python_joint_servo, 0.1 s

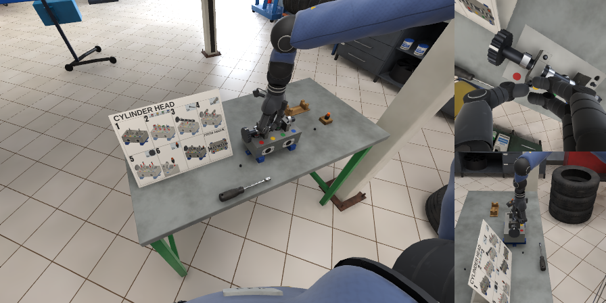R joints 116 47 -127 115 -67 9 -154, 692 -310 975, 0 0 -100, 61 -79 0, 0, tips 0 -13 159, 15 12 160, -15 6 158. Torso joints 728. Base. Head -12 49. Camera 133 -23 1540, 64 -13 -76, -21 -98 0
arm.servo_j([2.025, 0.817, -2.211, 1.999, -1.178, 0.155, -2.689])
arm.gripper.move(0.000)
arm.move_thumb(0.000, -0.013, 0.159)
arm.move_index(0.015, 0.012, 0.160)
arm.move_middle(-0.015, 0.006, 0.158)
torso.move(0.728)
base.move(0.000, 0.000, 0.000)
head.move(-0.209, 0.855)

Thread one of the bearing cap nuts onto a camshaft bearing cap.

arm.servo_j([2.019, 0.819, -2.202, 1.999, -1.183, 0.153, -2.603])
arm.move_thumb(0.000, -0.008, 0.156)
arm.move_index(0.015, 0.004, 0.156)
arm.move_middle(-0.015, 0.005, 0.158)
